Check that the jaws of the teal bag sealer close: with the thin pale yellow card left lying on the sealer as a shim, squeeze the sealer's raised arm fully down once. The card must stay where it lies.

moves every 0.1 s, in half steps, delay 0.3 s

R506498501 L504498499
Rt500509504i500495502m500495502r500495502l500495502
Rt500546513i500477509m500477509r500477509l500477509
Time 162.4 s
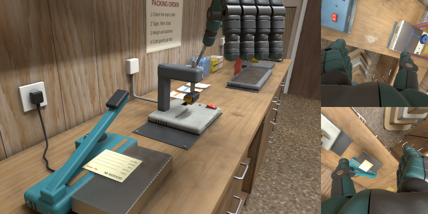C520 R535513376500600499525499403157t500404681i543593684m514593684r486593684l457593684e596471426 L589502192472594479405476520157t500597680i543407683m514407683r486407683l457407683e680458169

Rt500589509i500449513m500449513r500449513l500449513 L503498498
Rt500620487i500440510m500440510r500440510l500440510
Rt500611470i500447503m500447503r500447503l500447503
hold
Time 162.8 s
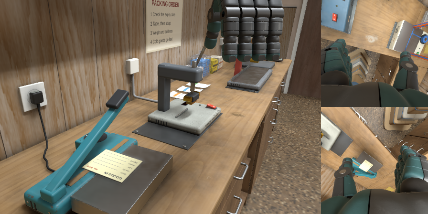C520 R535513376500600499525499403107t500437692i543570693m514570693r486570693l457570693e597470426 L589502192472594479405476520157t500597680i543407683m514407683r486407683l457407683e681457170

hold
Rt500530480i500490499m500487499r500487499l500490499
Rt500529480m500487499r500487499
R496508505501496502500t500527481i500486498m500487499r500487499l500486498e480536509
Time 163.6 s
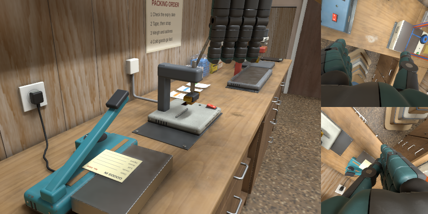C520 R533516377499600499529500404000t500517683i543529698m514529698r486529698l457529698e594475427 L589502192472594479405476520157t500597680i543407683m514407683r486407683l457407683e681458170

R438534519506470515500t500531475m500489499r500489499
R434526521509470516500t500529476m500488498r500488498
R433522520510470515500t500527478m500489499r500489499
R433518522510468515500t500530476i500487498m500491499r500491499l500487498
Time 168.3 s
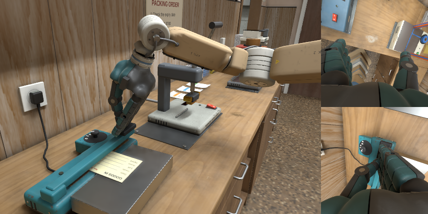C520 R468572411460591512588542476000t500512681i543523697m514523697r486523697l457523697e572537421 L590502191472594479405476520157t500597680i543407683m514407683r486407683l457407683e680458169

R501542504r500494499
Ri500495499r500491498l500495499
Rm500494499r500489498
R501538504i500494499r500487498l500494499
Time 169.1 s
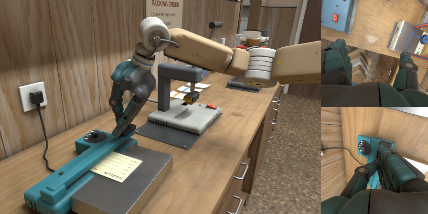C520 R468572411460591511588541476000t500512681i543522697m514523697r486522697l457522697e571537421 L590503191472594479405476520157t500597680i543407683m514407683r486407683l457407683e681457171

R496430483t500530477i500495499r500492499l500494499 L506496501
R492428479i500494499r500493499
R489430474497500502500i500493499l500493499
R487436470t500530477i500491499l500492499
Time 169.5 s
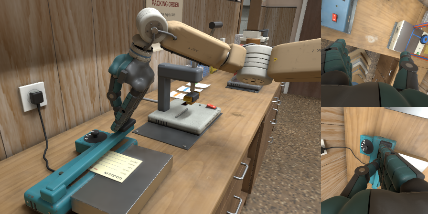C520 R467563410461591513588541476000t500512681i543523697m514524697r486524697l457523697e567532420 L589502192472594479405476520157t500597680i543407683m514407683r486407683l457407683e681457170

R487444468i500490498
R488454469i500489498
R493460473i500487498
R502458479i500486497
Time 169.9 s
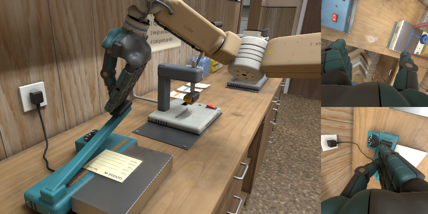C520 R465547405460591513588542476000t500512681i543524697m514524697r486524697l457524697e558528414 L589502192472594479405476520157t500597680i543407683m514407683r486407683l457407683e681458170

R520444486t500529477i500488498
R540430491497500500500i500491498l500492499
R557432497t500529477
R564440501499500498500l500491499
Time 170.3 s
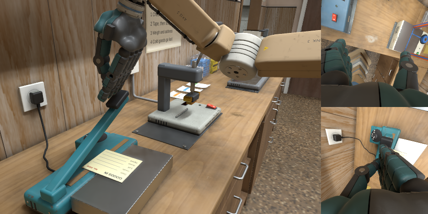C520 R464536400460591512588542476000t500513680i543524697m514524697r486524697l457524697e555525411 L589502192472594479405476520157t500597680i543407683m514407683r486407683l457407683e681458170

R565452509m500492499r500492499
R558462510i500490498l500490498
R550472509
R539480507
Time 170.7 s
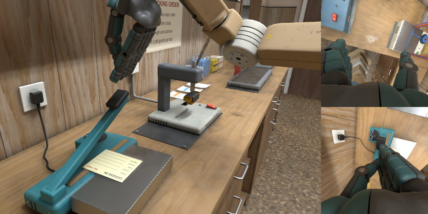C520 R475525400461591512588541476000t500513680i543525697m514525697r486525697l457525697e562515419 L589502192472594479405476520157t500597680i543407683m514407683r486407683l457407683e681458169

R523488501
R509494499499500498500m500491499r500491499
R503496498
hold
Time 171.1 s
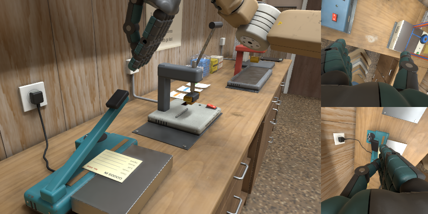C520 R484520402461591512588540476000t500513680i543525697m514525697r486525697l457525697e570507425 L589502192472594479405476520157t500597680i543407683m514407683r486407683l457407683e681458170

hold
hold
R507496500
hold
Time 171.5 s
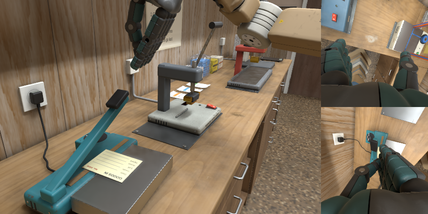C520 R484520401462592511588540475000t500513680i543525697m514525697r486525697l457525697e570507425 L589502192472594479405476520157t500597680i543407683m514407683r486407683l457407683e681458170

hold
hold
Rt500521484i500494499m500496500r500496500l500494499
Rt500494500i500511500m500516501r500516501l500511500
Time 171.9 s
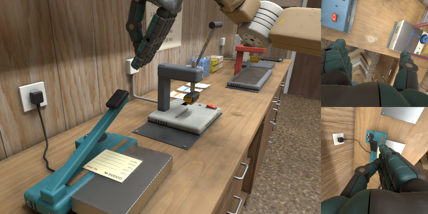C520 R485520401462592511588540475000t500513680i543525697m514525697r486525697l457525697e570507425 L589502192472594479405476520157t500597680i543407683m514407683r486407683l457407683e681458170

Rt500457510i500539497m500548496r500548496l500539497
Rt500414508i500554492m500565489r500565489l500554492
Rt500402500i500550488m500559485r500559485l500550488
Rt500426493i500526490m500524493r500524493l500526490
Rt500452489i500510495m500514495r500514495l500510495
Rt500471490i500508495m500507497r500507497l500508495
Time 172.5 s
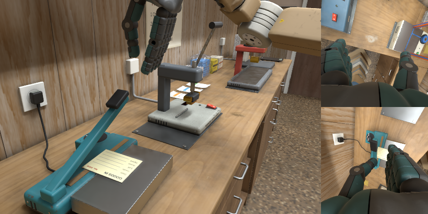C520 R485520401462592511588540475080t500468691i543573693m514573693r486573693l457573693e570507425 L589502192472594479405476520157t500597680i543407683m514407683r486407683l457407683e681458170

Ri500505496m500507497r500507497l500505496
Rt500491497i500502498l500504497
hold
Rt500499500i500499499m500502499r500502499
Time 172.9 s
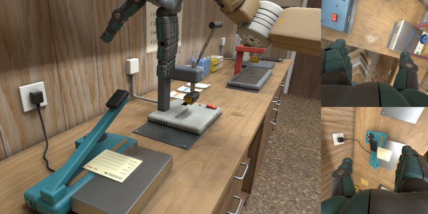C520 R485520401462592511588540475157t500408682i543593686m514593686r486593686l457593686e570507425 L589502192472594479405476520157t500597680i543407683m514407683r486407683l457407683e681458170

Rt500501500l500499499
Ri500500499m500500499r500500499l500500499
Ri500498499m500499500r500499500l500498499
Ri500498500m500498500r500498500
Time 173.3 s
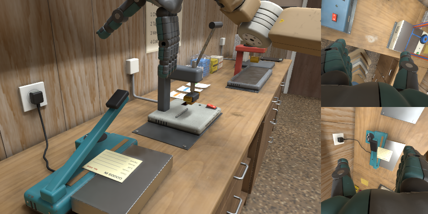C520 R485520401462592511588540475157t500402680i543595684m514595684r486595684l457595684e570507425 L589502192472594479405476520157t500597680i543407683m514407683r486407683l457407683e681458170

Ri500499500m500499500r500499500l500499500
hold
hold
Rt500500501
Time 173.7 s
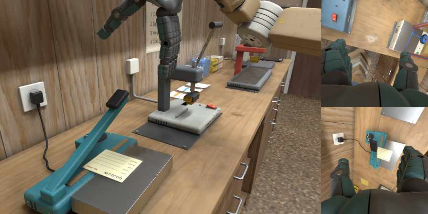C520 R485520401462592511588540475157t500403680i543593684m514593684r486593684l457593684e570507425 L589502192472594479405476520157t500597680i543407683m514407683r486407683l457407683e681458170

hold
hold
hold
hold
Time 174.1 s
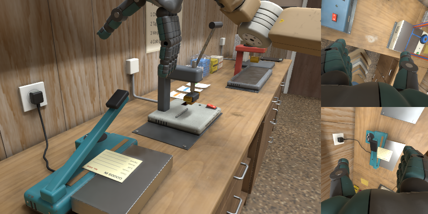C520 R485520401462592511588540475157t500403680i543593684m514593684r486593684l457593684e570507425 L589502192472594479405476520157t500597680i543407683m514407683r486407683l457407683e681458170

done
